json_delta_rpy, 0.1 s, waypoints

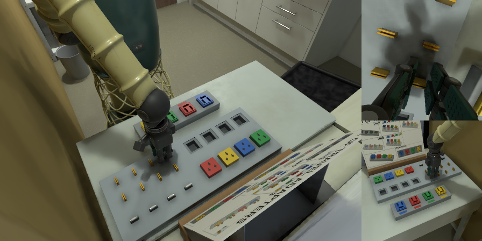R 686 -172 58, -1 0 -100, -100 4 1, 21. Camera 1062 -315 705, -55 32 -77, 55 84 -4

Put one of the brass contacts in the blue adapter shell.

{"arm": {"position": {"x": -7.3, "y": 16.6, "z": 31.0}, "rotation": {"roll": -0.3, "pitch": -0.3, "yaw": 0.6}, "grip": 0.00}}
